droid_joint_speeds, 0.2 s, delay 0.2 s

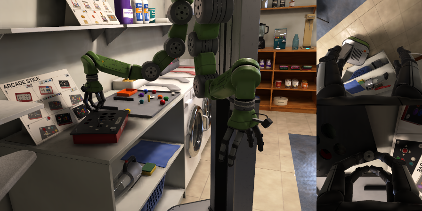R joints 7 11 26 74 125 142 152, 540 -248 71, 1 1 -100, 84 -55 0, 19, tips 18 -18 147, 18 17 146, -18 6 142, -18 -6 142. L joints 89 -38 43 109 116 153 -131, 86 439 75, 0 0 -100, 92 39 0, 126, tips 18 74 147, 18 -74 147, -18 -74 147, -18 74 147. Torso joints 802. Base. Camera 498 1123 477, -20 -93 -29, -97 23 -5

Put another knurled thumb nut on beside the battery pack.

[0.00, 0.01, 0.05, -0.10, 0.02, -0.05, -0.54, 0.84, 0.000, -0.041, 0.013, 0.000, 0.052, 0.015, 0.000, 0.021, 0.007, 0.000, -0.016, 0.005, 0.00, 0.00, 0.00, 0.00, 0.00, 0.00, 0.00, 0.00, 0.000, 0.000, 0.000, 0.000, 0.000, 0.000, 0.000, 0.000, 0.000, 0.000, 0.000, 0.000, 0.000, 0.000, 0.000, 0.00]
